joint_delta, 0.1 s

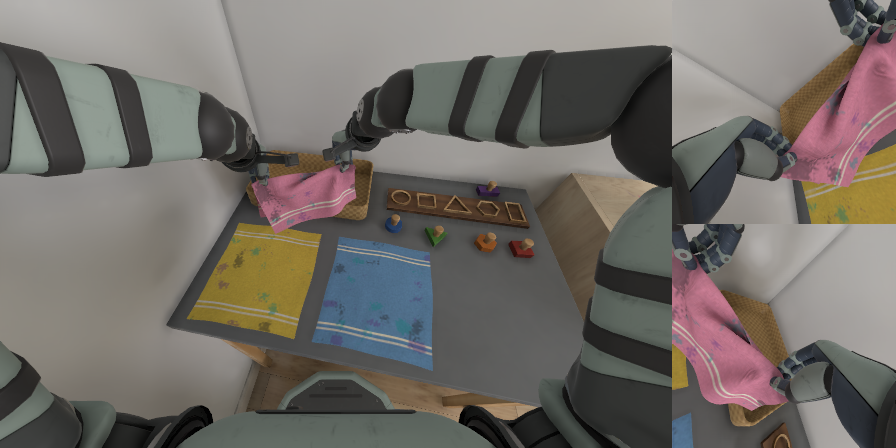R joints 145 6 41 92 28 -17 -19, 568 -17 207, 3 1 -100, 92 38 4, 0, tips 14 38 103, 17 50 105, 4 49 105, -10 45 102. L joints 164 2 18 113 23 -14 11, 522 154 206, 3 1 -100, -99 -17 -3, 0, tips 14 -38 102, 17 -50 104, 3 -50 104, -10 -47 102. Torso joints 609. Base. Head 0 52. Camera 129 -2 556, 62 0 -79, 0 -100 0

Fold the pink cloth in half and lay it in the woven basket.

R501501500502500501500500t499504499i500495498m500498499r500500500 L501500501501500500501500t500497499i500504498m500501499r500500500 B500500500
